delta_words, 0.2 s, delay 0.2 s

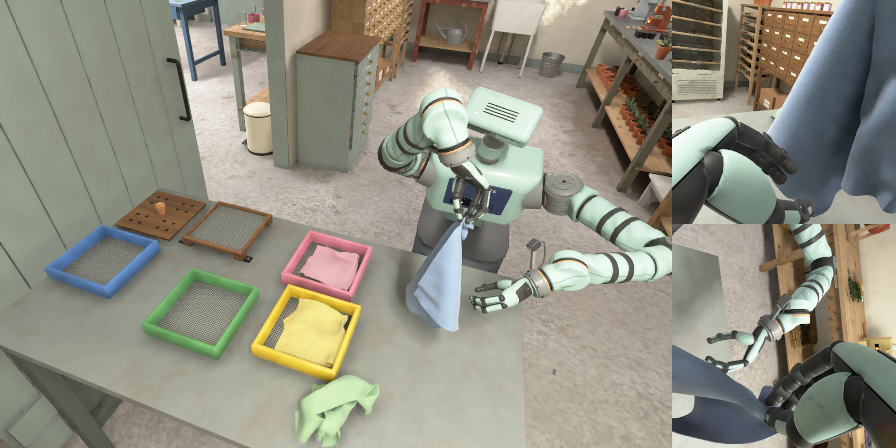R 268 461 599, -15 89 -43, 98 19 6, 0, tips 12 36 102, 18 46 105, 4 46 103. L 362 692 606, -71 55 44, 53 0 85, 23, tips 13 -22 104, 18 -58 105, 4 -59 105. Base. Camera 858, 3 63 77, 100 -4 0

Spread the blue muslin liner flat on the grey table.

R right 0t502507497i499493497m500500500 L left 35 down 4 away 2 tipnear 2 cw 13 tipright 2 open 2t500502501i500499501m500500501 B500500500
